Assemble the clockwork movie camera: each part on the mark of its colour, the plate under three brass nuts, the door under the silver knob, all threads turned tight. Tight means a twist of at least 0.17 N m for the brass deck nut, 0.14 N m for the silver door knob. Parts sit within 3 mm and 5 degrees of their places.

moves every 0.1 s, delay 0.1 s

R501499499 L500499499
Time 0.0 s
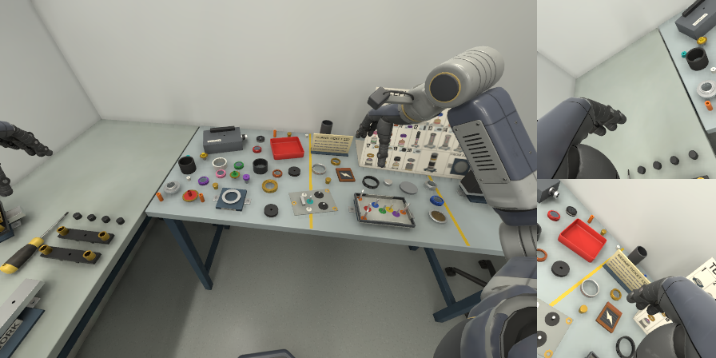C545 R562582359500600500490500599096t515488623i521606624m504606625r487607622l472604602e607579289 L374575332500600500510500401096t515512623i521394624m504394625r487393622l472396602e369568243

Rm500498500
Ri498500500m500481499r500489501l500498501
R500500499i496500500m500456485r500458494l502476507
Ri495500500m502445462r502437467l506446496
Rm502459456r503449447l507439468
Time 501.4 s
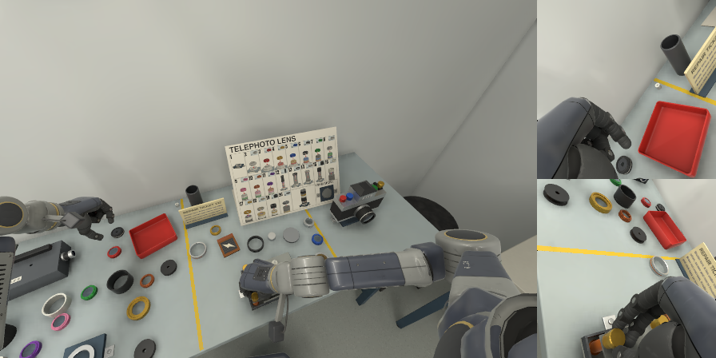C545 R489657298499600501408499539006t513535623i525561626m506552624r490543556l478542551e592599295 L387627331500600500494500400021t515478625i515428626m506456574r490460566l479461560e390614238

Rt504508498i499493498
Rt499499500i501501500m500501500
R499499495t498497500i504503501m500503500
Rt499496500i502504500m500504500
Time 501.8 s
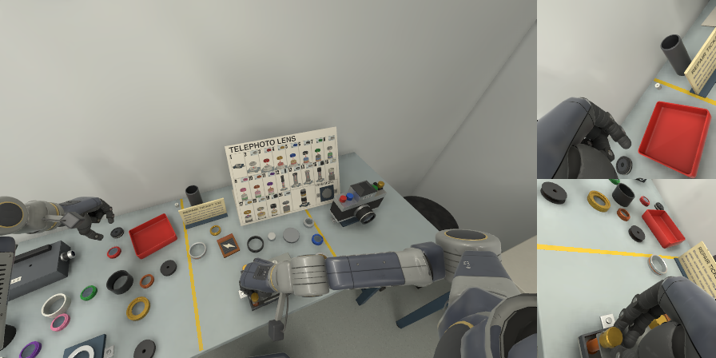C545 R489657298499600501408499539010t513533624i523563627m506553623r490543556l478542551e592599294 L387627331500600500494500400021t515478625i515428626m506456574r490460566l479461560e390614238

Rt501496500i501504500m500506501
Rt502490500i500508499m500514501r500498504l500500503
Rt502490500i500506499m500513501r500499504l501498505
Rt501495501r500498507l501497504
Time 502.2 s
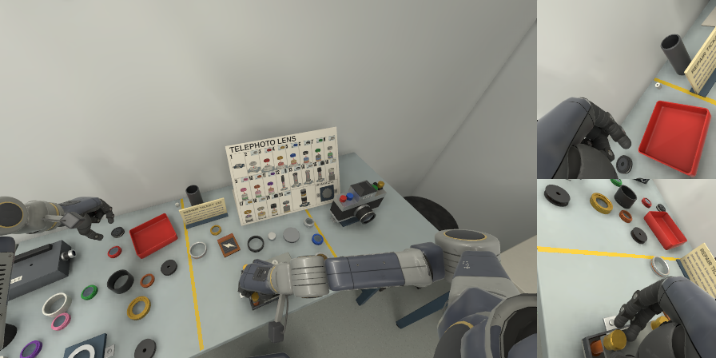C545 R489657298500600501408499539029t514524624i524570626m506565624r490541559l478541554e592599295 L387627331500600500494500400021t515478625i515428626m506456574r490460566l479461560e390614238

Ri500501500m501504501l501498504
Ri500499500r500499505l501499503
Rr500500502
Rt500501500r500500502l500500502
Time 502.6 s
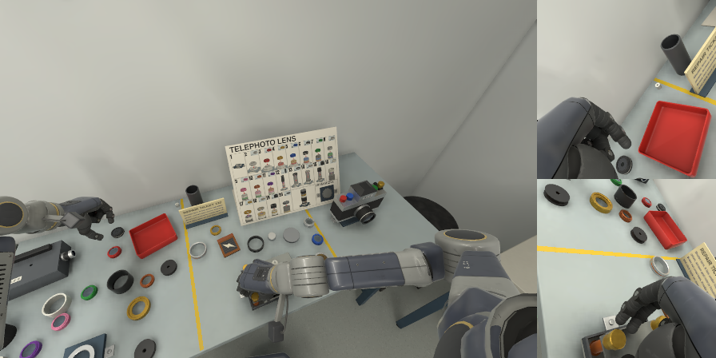C545 R489657298500600501408499539031t515523625i524570626m507569625r490540565l479539559e592599295 L387627331500600500494500400021t515478625i515428626m506456574r490460566l479461560e390614238

hold
R501499499
R500496497
R499494495499497500500
R499495496499489500500
R500496498500482500500
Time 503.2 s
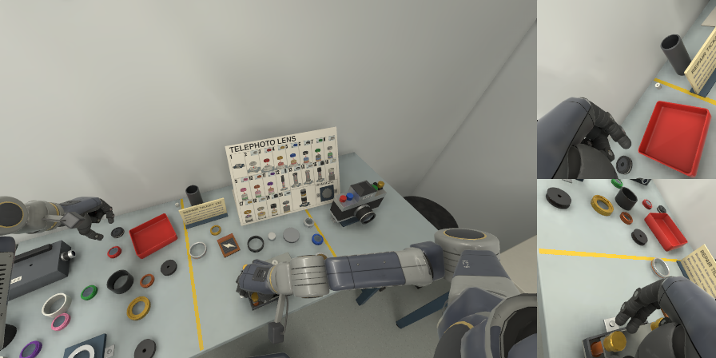C545 R489656297500600500406500535031t515524625i524570626m507569625r490540566l478539559e591595298 L387627331500600500494500400021t515478625i515428626m506456574r490460566l479461560e390614238

R501497499500476500500
R501497498500472500500
R501496499500471500500
R501496501500474500500e478452522
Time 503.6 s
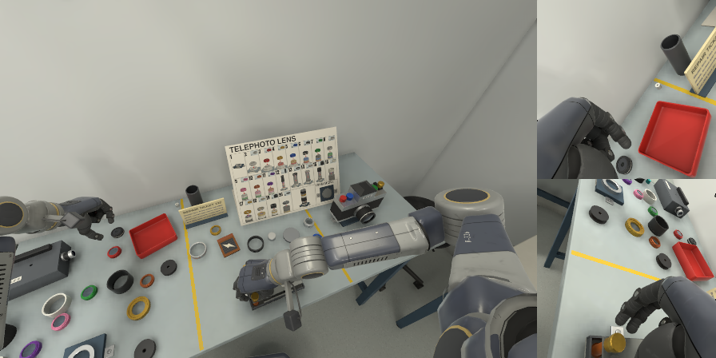C545 R489655296500600500400500497031t515524625i524570626m507569625r490540566l478539559e584571312 L387627331500600500494500400021t515478625i515428626m506456574r490460566l479461560e390614238

R500496502500477500500e493492505
R500497498500477500500e503520496
R501497497500476501500e504530493
R502497498499477501500
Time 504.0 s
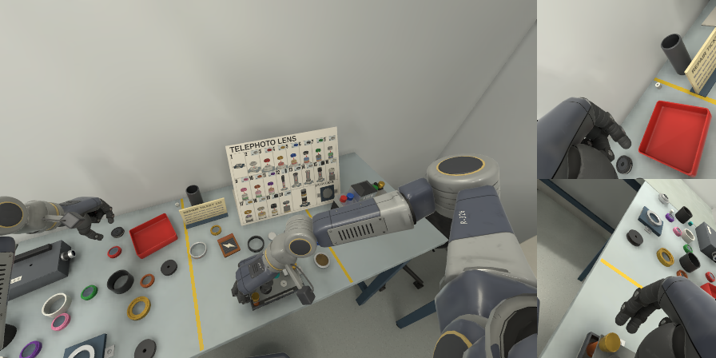C545 R489653297500600501408501462031t515524625i524570626m507569625r490540566l478539559e583574312 L387627331500600500494500400021t515478625i515428626m506456574r490460566l479461560e391614238

R501498498499484500500
R500499498500493500500
hold
hold
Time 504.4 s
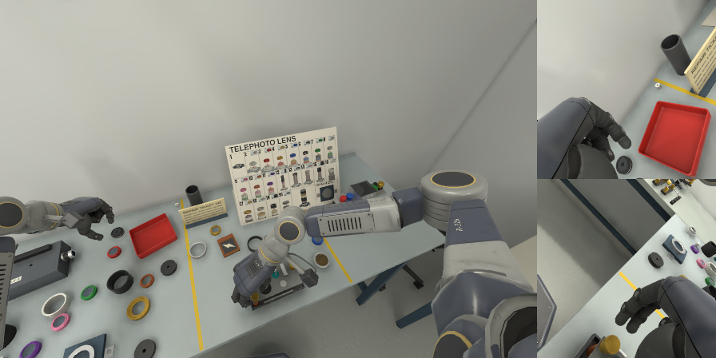C545 R489652296500600500417500445031t515524625i524570626m507569625r490540566l478539559e582577312 L387627331500600500494500400021t515478625i515428626m506456574r490460566l479461560e390614238

hold
hold
hold
R502500500
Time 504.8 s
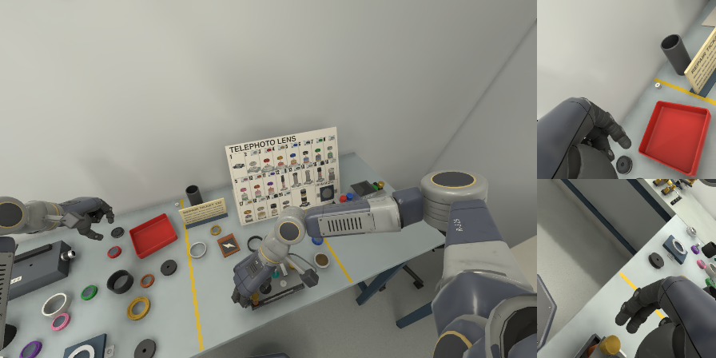C545 R489653296500600500417500445031t515524625i524570626m507569625r490540566l478539559e582577312 L387627331500600500494500400021t515478625i515428626m506456574r490460566l479461560e390614238

hold
hold
R501500499
R500504498
R500509498
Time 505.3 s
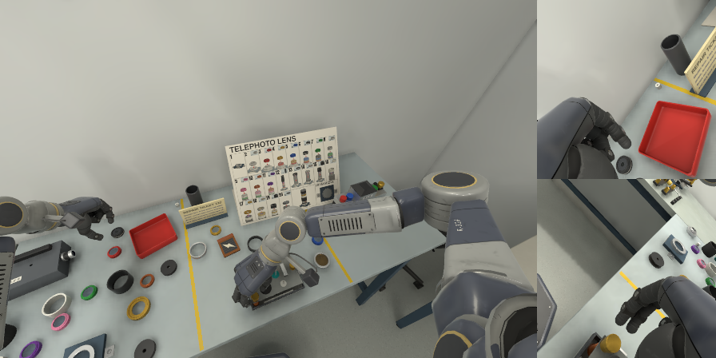C545 R489653297500600500416500445031t515524625i524570626m507569625r490540566l478539559e582578312 L387627331500600500494500400021t515478625i515428626m506456574r490460566l479461560e390614238

R500510498
R501509499
R501506500
hold
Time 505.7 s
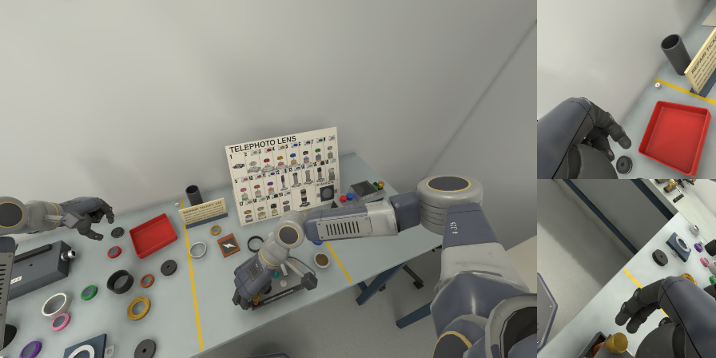C545 R489657296500600500416500445031t515524625i524570626m507569625r490540566l478539559e582580311 L387627331500600500494500400021t515478625i515428626m506456574r490460566l479461560e390614238

hold
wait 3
R500498499
hold
hold
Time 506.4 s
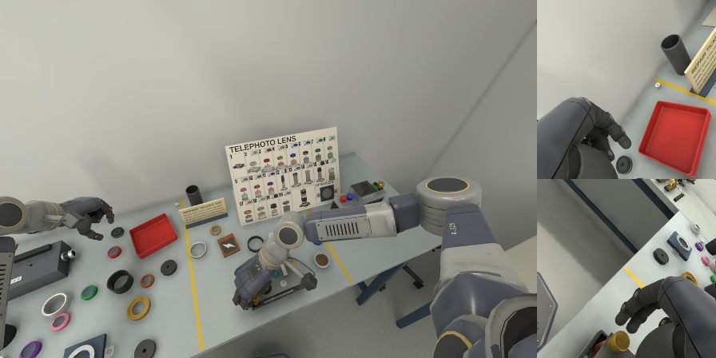C545 R489657297500600500416500445031t515524625i524570626m507569625r490540566l478539559e581580311 L387627331500600500494500400021t515478625i515428626m506456574r490460566l479461560e390614238

hold
Rt500506500i499494500m500495500
hold
Rt500506500i500494500m500495500
Rt500505500i500494500m500495500
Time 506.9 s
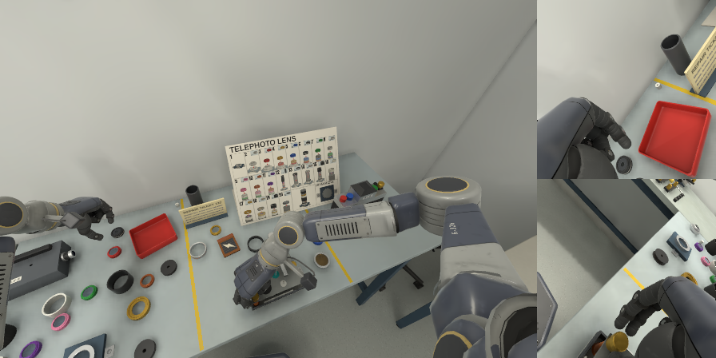C545 R489657296500600500416500445020t515529625i523564626m507565625r490540566l478539559e581580311 L387627331500600500494500400021t515478625i515428626m506456574r490460566l479461560e390614238

Rt500505500i500494500m500495500
Rt500499500i500494500m500495500
Ri500499500m500494500
R501500499t501509497i499495498m500497498
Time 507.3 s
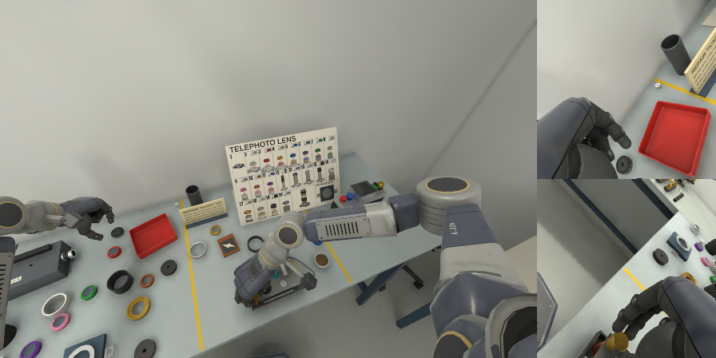C545 R488657296500600500416500445016t514529625i524560626m507560626r490540566l478539559e581580311 L387627331500600500494500400021t515478625i515428626m506456574r490460566l479461560e390614238

Rt503525492i498489496m499492496r500500498l501500498
Rt504531488i497485494m499489493r500500497
Rl501501497
Ri497485494m499488494r500500497
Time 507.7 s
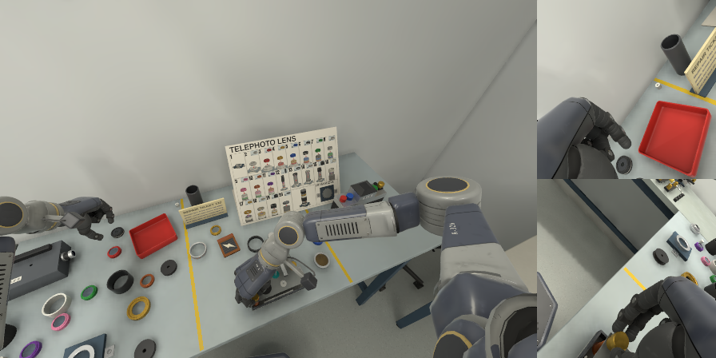C545 R489657296500600500416500445012t514532624i524559626m506559625r490540563l479540557e581580311 L387627331500600500494500400021t515478625i515428626m506456574r490460566l479461560e390614238

Rt504529489i497484494r500500497l501500498
Rt504529488l500500498
Rt504530487i497483493r500500497l500500498
Rt504531487m500488494l500500498
Rm500487494r500501497l500501498
Rt505532486i496482493l500501498
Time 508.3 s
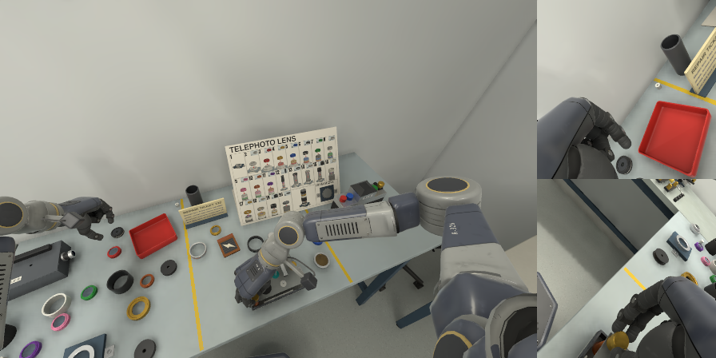C545 R489657296500600500416500445011t514532624i525559626m506558625r490540559l479540554e581580311 L387627331500600500494500400021t515478625i515428626m506456574r490460566l479461560e390614238

Rt505534485i495482492m499486493r500501498l500501498
Rt505537482i495480491m499484492r500501498
Rl500501499
Rt506537482r500501499
Rr500502499
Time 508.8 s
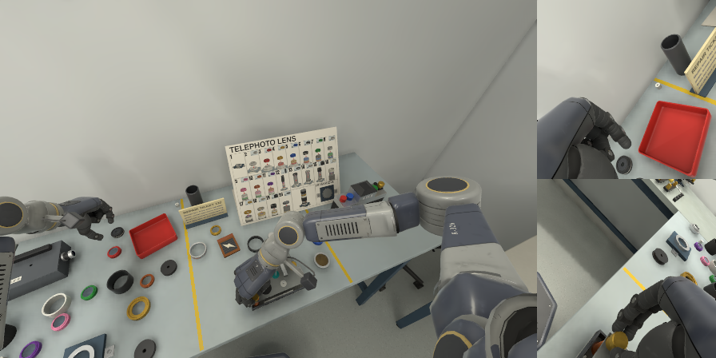C545 R489657297500600500416500445012t515532624i525559626m509558625r490542556l478542551e582580311 L387627331500600500494500400021t515478625i515428626m506456574r490460566l479461560e391614238

hold
hold
R502500497500507500500
R502500498500515500500
R502500498500518500500
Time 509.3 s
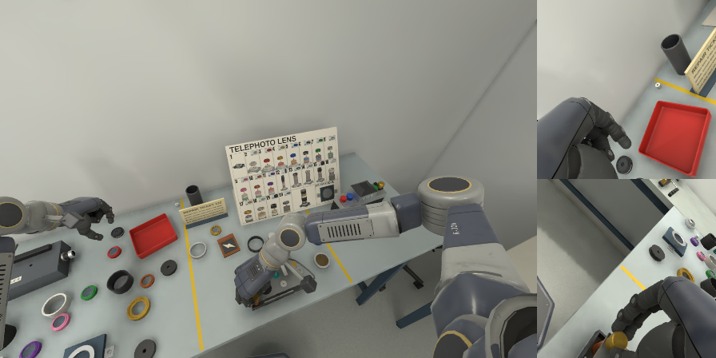C545 R489657296500600500411500455012t514532624i525559625m510559625r490543556l478542551e583579310 L387627331500600500494500400021t515478625i515428626m506456574r490460566l479461560e391614238

R502500498500519500500e503488501
R501500498500519500500
R501500499500518500500t511537482i495482492m495482490
R501500499500518500500
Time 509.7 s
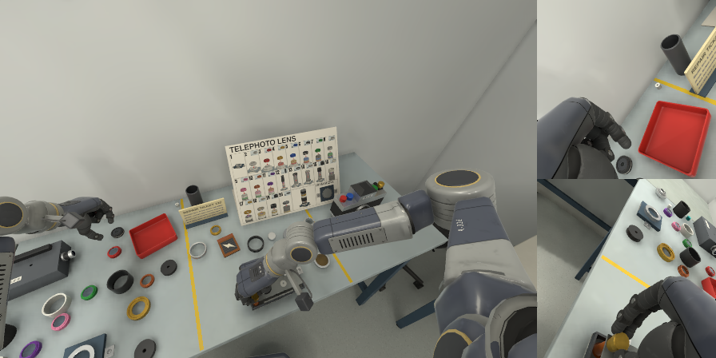C545 R489657296500600500402500481011t509533624i524557625m508560625r490543556l478542551e585576311 L387627331500600500494500400021t515478625i515428626m506456574r490460566l479461560e390614238

R501499500500518500500t514537482
R500499501500512500500t515537482i497481492m502486493
Re501504498
Ri498479491
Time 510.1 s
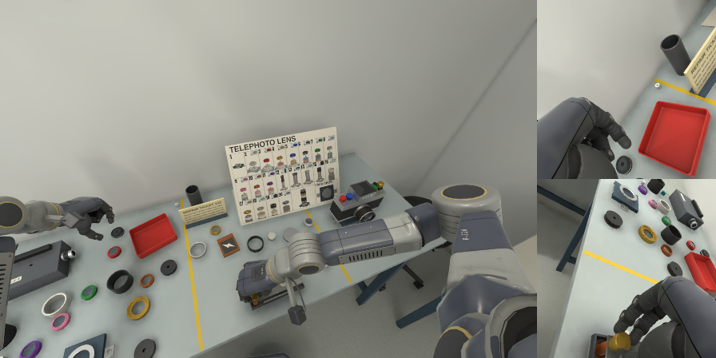C545 R489657297500600500400500498010t510533624i521560626m503556624r490543556l478542551e588581307 L387627331500600500494500400021t515478625i515428626m506456574r490460566l479461560e390614238

Ri499476489m502490495
R500499496i499475489m502493497
R500499494500503500500t509536482i495474488m501501501
R499499494500507501500m501506504
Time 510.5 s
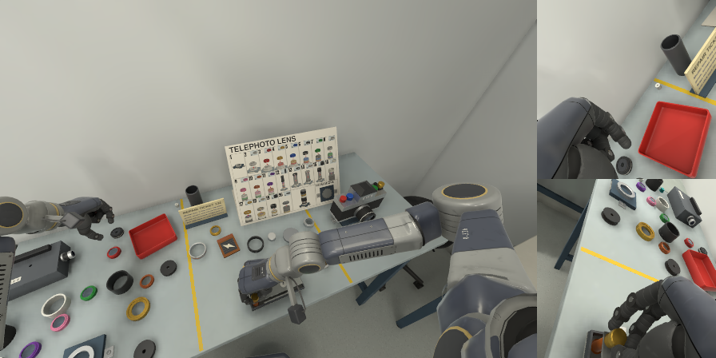C545 R489657297500600501400500500003t514535624i529560626m505546618r490543556l478542551e588582306 L387627331500600500494500400021t515478625i515428626m506456574r490460566l479461560e390614237

R498500494499509500500i490474488
R498500494499509500500
R498500494499509500500t510535482i492472487m501506505
R498500494499508500500
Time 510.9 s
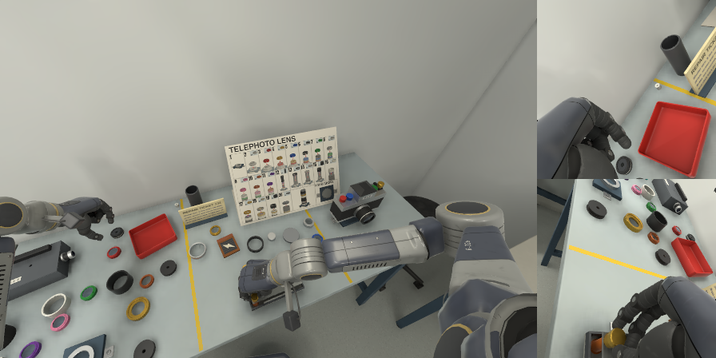C545 R489657297500600501401500512004t513535624i524562627m505546619r490543556l478542551e590588302 L387627331500600500494500400021t515478625i515428626m506456574r490460566l479461560e390614238

R498500494500505500500
Ri493471486m500507505
R498500494499500500500
hold
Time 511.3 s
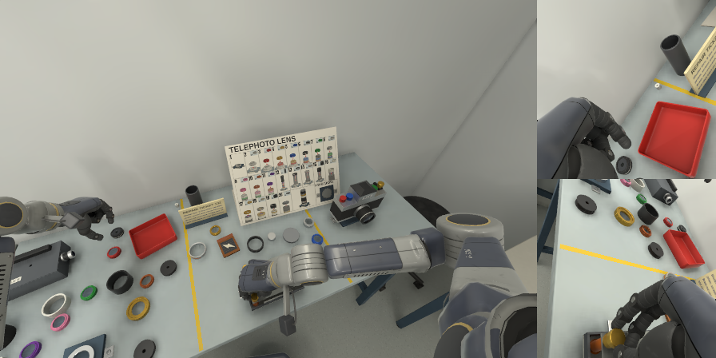C545 R489657297500600501402500519003t512536623i525562627m505547619r490543556l478542551e591592299 L387627331500600500494500400021t515478625i515428626m506456574r490460566l479461560e390614238

hold
R500500499500500500500t513535482i493470485m501508506
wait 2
Rt513532483m500497498
R500500499500500500500t514531483m499494496
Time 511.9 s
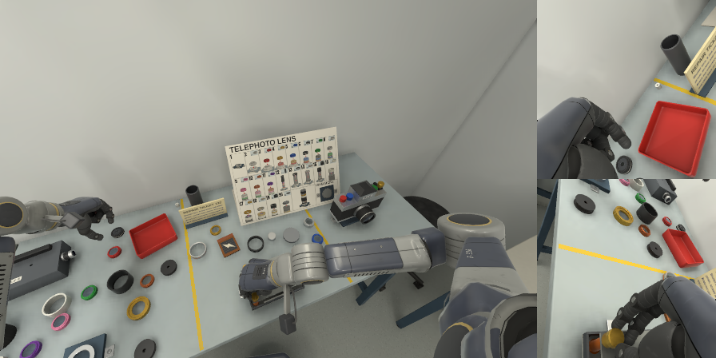C545 R489657298500600502402500520002t511540622i526561626m506554625r490543556l478542551e592592299 L387627331500600500494500400021t515478625i515428626m506456574r490460566l479461560e390614238

Rt508527486i494475490m499484490
hold
Rt502512494i497485495m500490495
Rt502506496i497488495m501497498r499500501
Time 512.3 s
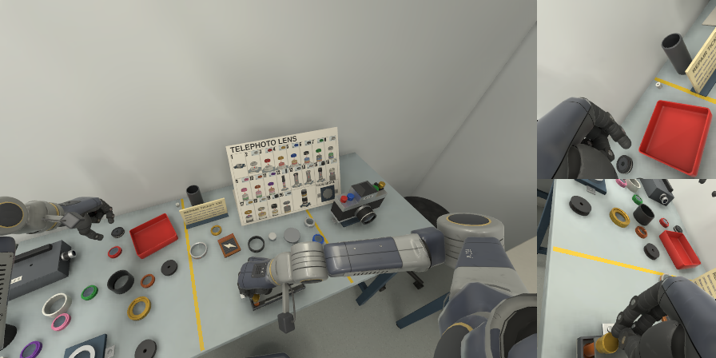C545 R489656299499600502402499520000t515554617i524554625m504547621r490543556l478542551e593592299 L387628331500600500494500400021t515478625i515428626m506456574r490460566l479461560e391614238

Rt501501499i498490497m501500500r500499502l501499501
Rt500496501i498492498m501502501l501499502
Rt499492503i499495499m501504502r500499503l501499503
Rt498489504i499496500m500506503l500500502
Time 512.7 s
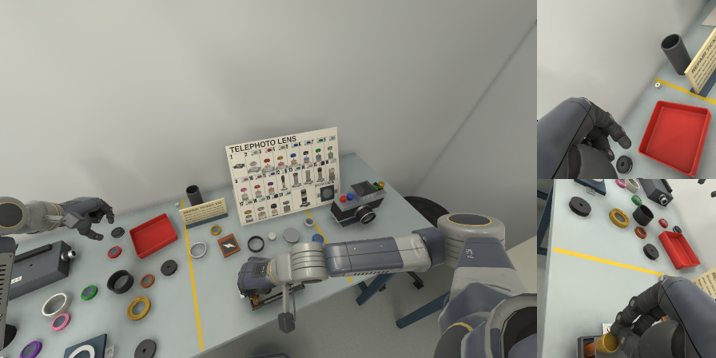C545 R488656299499600502402498520000t517553618i525555626m505547621r490542557l479541552e592592299 L387628331500600500494500400021t515478625i515428626m506456574r490460566l479461560e391614238

Rt498487504i499500500m501509503l500500502
Rt497480504i500507500m501516503r500500503l500500503
Rt497475505i499513500m501518503r500498506l501498505
Rt498475505i500513500m500514502
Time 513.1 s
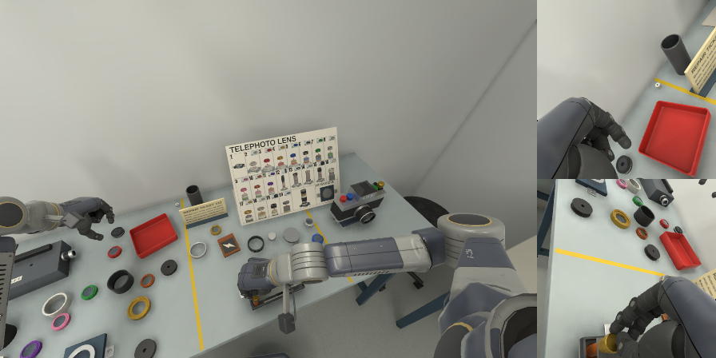C545 R489656298499600502402499520000t516544619i525560627m506559624r490542561l478540556e592592300 L387628331500600500494500400021t515478625i515428626m506456574r490460566l479461560e391614238

Rt498475505i499508499
Rt499475505m500503500r500500502l500500501
Rt499483503r500500501
R502500499t501500500
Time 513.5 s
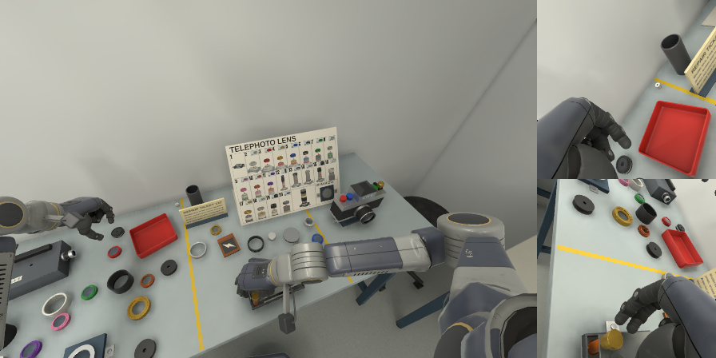C545 R489657298500600501402500520037t514518624i524570626m506570626r490540566l479539559e592592299 L387628331500600500494500400021t515478625i515428626m506456574r490460566l479461560e390614238

Rt501507500i499499500
hold
Rt500504500
hold
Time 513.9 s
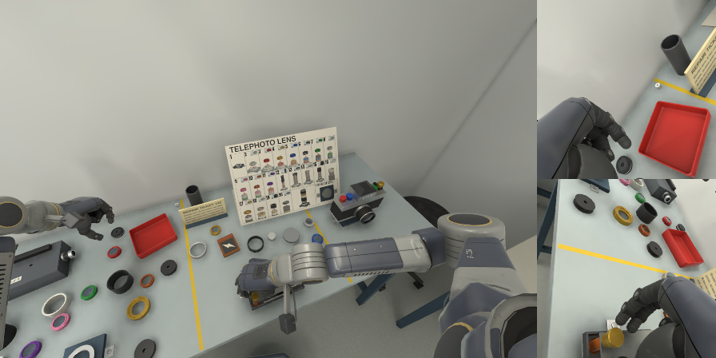C545 R489657298500600501402500520033t515522625i524570626m506570626r490540566l479539560e592592299 L387627331500600500494500400021t515478625i515428626m506456574r490460566l479461560e390614238

R500498496
R499496493499498500500
R499496494499492500500
R500496497499486500500
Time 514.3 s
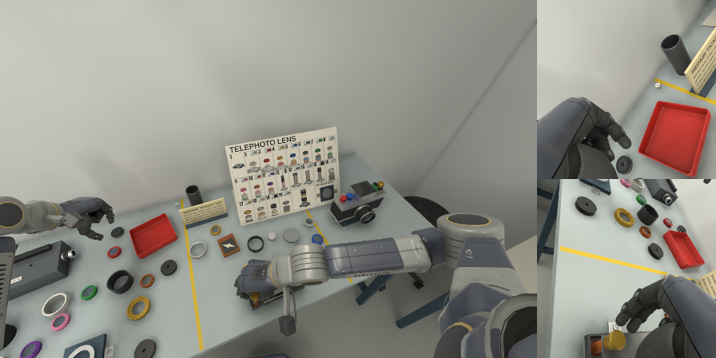C545 R489656296500600500401500517032t515523624i523569626m506570626r490540566l479539560e591590301 L387627331500600500494500400021t515478625i515428626m506456574r490460566l479461560e390614238

R500497499499480500500
R501497500500475500500
R501495500500474500500
R500495500500474500500
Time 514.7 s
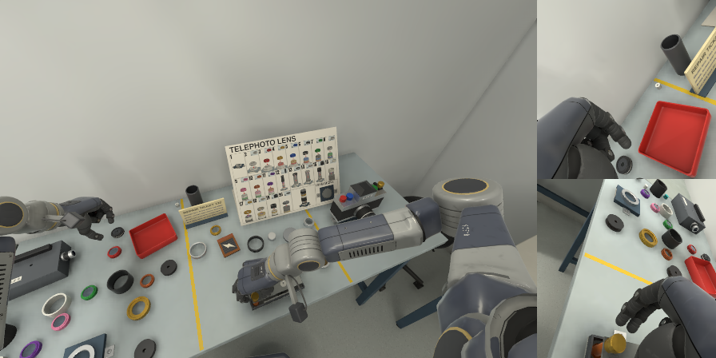C545 R489655296501600500401501489032t515523624i523569626m506570626r490540566l479539560e586575310 L387627331500600500494500400021t515478625i515428626m506456574r490460566l479461560e390614238

R500495499500473501500
R501496497500476501500
R501497497500482501500
R501498499500490500500
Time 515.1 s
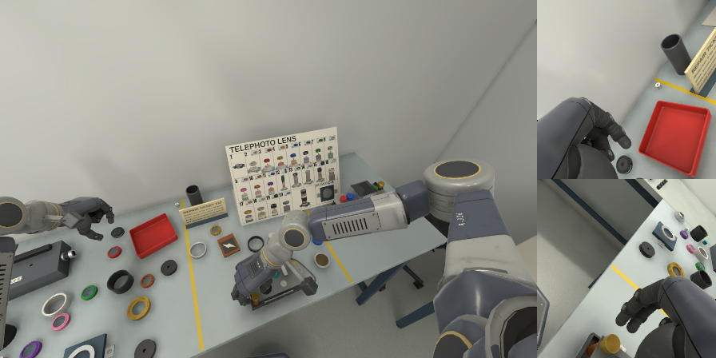C545 R489653296500600501414500450032t515523624i523569626m506570626r490540566l479539560e581574313 L387627331500600500494500400021t515478625i515428626m506456574r490460566l479461560e390614238

R500499499
hold
hold
R502505499
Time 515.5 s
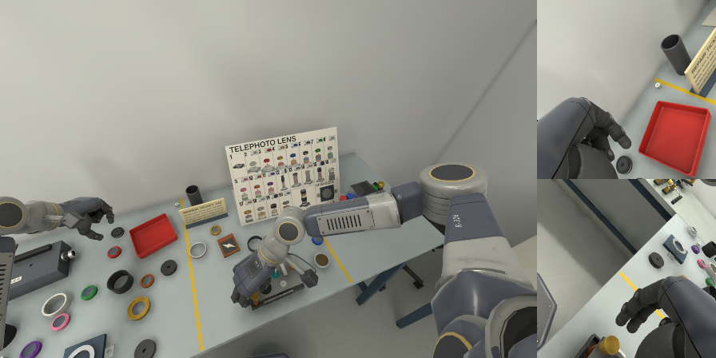C545 R489652296500600500416500445032t515523624i523569626m506570626r490540566l479539560e581574313 L387627331500600500494500400021t515478625i515428626m506456574r490460566l479461560e391614238

R503510499
R502512499
R501510499
Re498503500
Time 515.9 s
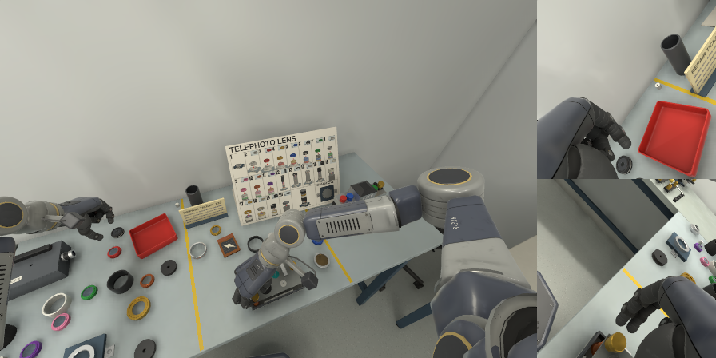C545 R489657296500600500416500445032t515523624i523569626m506570626r490540566l479539560e581577313 L387627331500600500494500400021t515478625i515428626m506456574r490460566l479461560e390614238

R501501499
hold
hold
Rt500504500i500495500m500495500
Rt500505500i500494500m500494500
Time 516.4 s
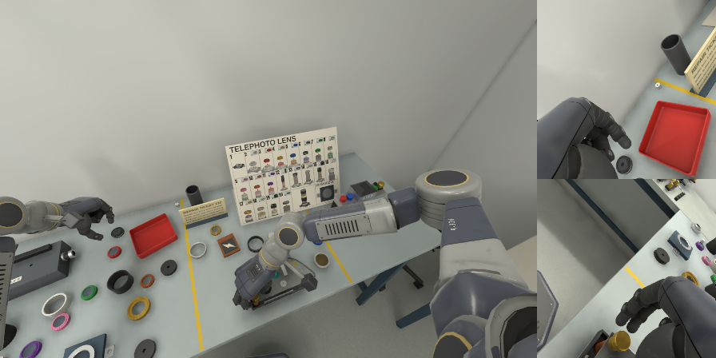C545 R489657296500600501416500445031t515523624i523569626m506570626r490540566l479539560e581577313 L387627331500600500494500400021t515478625i515428626m506456574r490460566l479461560e390614238

Ri500494500m500494500
Rt500504500i500494500m500494500
Rt500504500i500494500m500494500
Rt500504500i500494500m500494500
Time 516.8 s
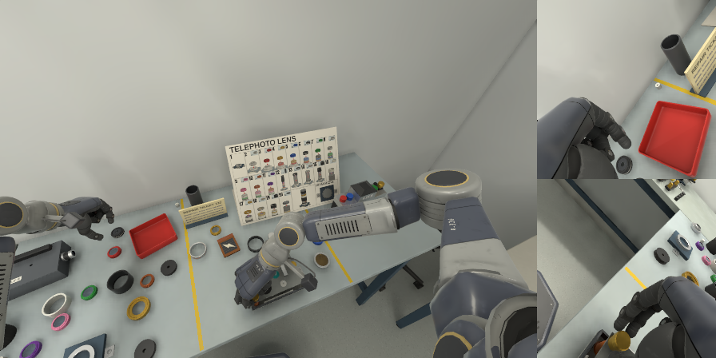C545 R489657296500600500416500445018t515529624i524562626m506562626r490540566l479539560e581577313 L387627331500600500494500400021t515478625i515428626m506456574r490460566l479461560e390614238

Rt500504500i500499499m500499499
Rt501508498i499495498m500495497
Rt502522492i498488495m499489494r500500497l500501498
Rt504533484i497481492m499482491l501500497
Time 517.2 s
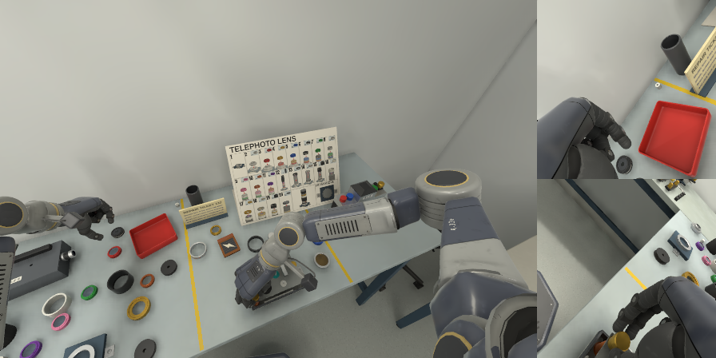C545 R489657296500600500416500445013t515532624i524560626m506561625r490540565l479539559e581577313 L387627331500600500494500400021t515478625i515428626m506456574r490460566l479461560e390614238

Rt504535483i496480492m499481491r500500497l501500497
Rm499481490r500500497l501501498
Rr500500497l501500498
Rr500500497l500500498
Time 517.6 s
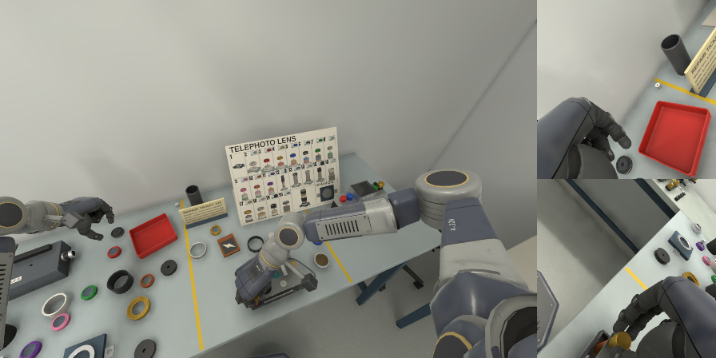C545 R489657296500600500416500445011t515533624i522559626m504560625r490540562l479540556e581577313 L387627331500600500494500400021t515478625i515428626m506456574r490460566l479461560e390614238

Ri498480491m502482491r500500497l500500498
hold
Rr500501497l500501498
hold
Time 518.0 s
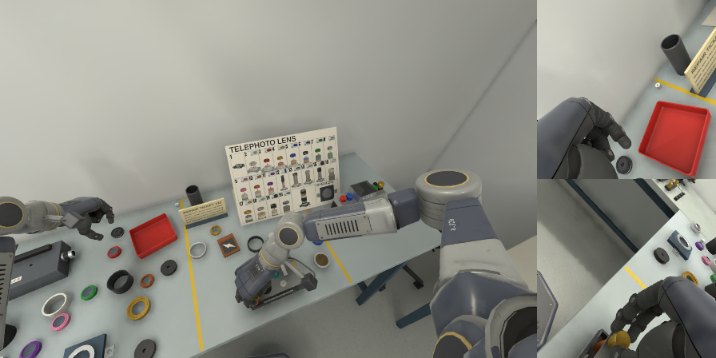C545 R489657297500600500416500445010t516533624i527558625m505558625r490540559l479540553e581577312 L387628331500600500494500400021t515478625i515428626m506456574r490460566l479461560e391614238

hold
Rt502534483m500483492r499501499l500501499
hold
hold
Rr500502499l500501499
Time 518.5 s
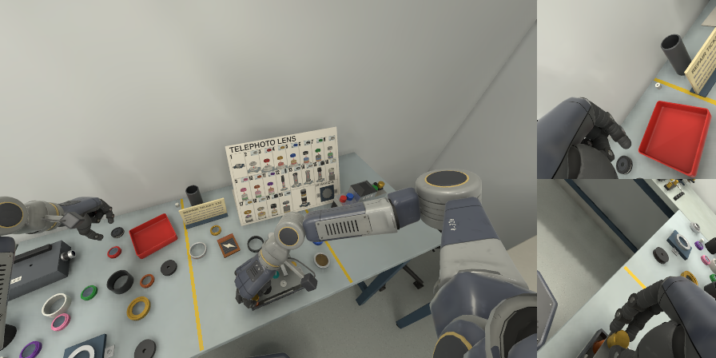C545 R489657297500600501416500445011t517533624i527558625m508559626r490541557l478541552e581577312 L387627331500600500494500400021t515478625i515428626m506456574r490460566l479461560e391614238

hold
hold
R502500498500507500500
R502500498500515500500e504490500
R502500499500518500500
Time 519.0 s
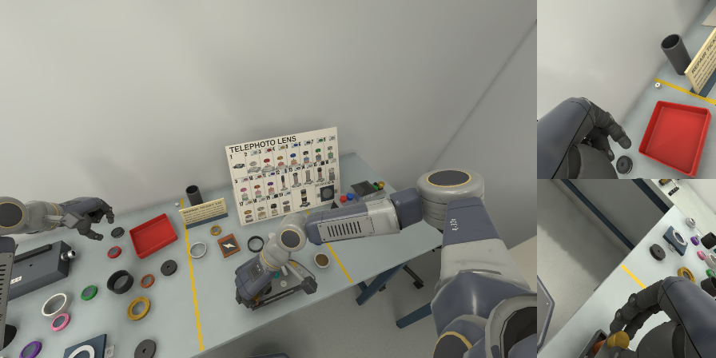C545 R489658296500600501411500455011t515533624i527557625m509560626r490543556l478542551e582575312 L387628331500600500494500400021t515478625i515428626m506456574r490460566l479461560e391614238

R501500499500518500500
R501500499500518500500t506535483i493483492m496481490e498484504
R501500499500518500500
R500499499500518500500
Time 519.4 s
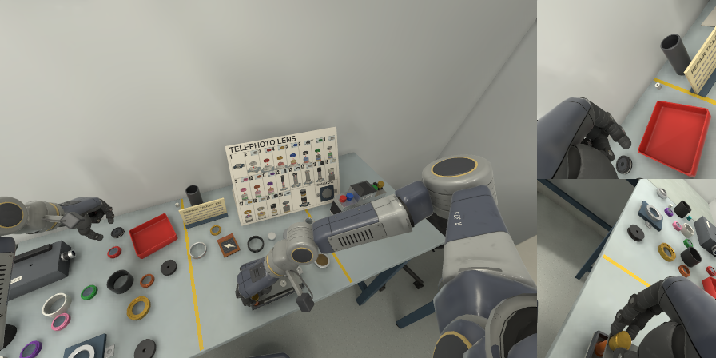C545 R489657296500600500402500480008t509535623i523557625m500558625r490543556l478542551e582569314 L387627331500600500494500400021t515478625i515428626m506456574r490460566l479461560e390614238

R499499502500518500500t513533484i497482492m505482490
R499499503500512501500
Re502505497
Ri494481491m500481490
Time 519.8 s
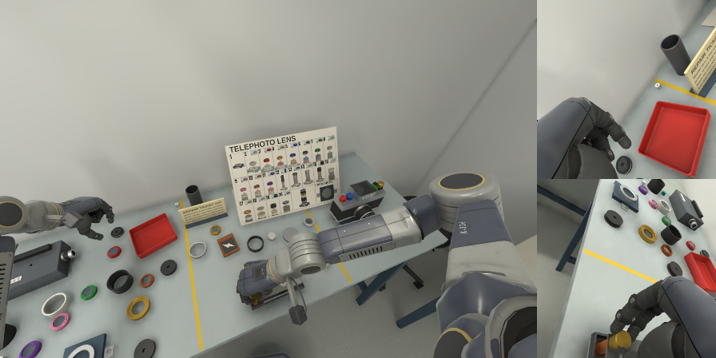C545 R489657297499600500400499497009t512534623i527558625m507559625r490543556l478542551e586576310 L387627331500600500494500400021t515478625i515428626m506456574r490460566l479461560e390614238

Rt511534483i493479490m498483491
R501499497500501500500
R500499497500504500500t507533484i491484493
R500499496500507500500t506532484i496477490
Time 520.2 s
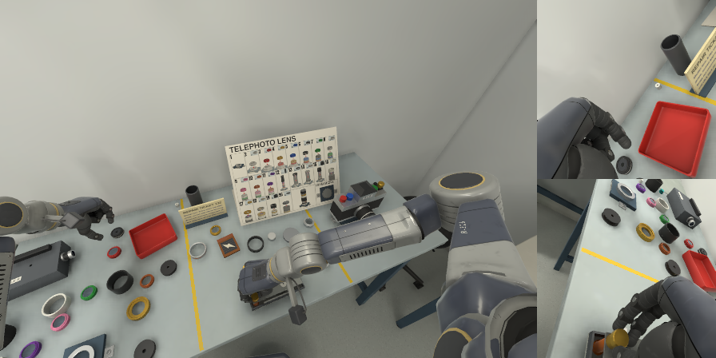C545 R489658297500600500400500499008t514534623i522562626m505553623r490543556l478542551e586576310 L387627331500600500494500400021t515478625i515428626m506456574r490460566l479461560e390614238

R500499495500509500500
R500499495500509500500
Rm500496498
R499498494499501500500t508533484i490476490m500497499
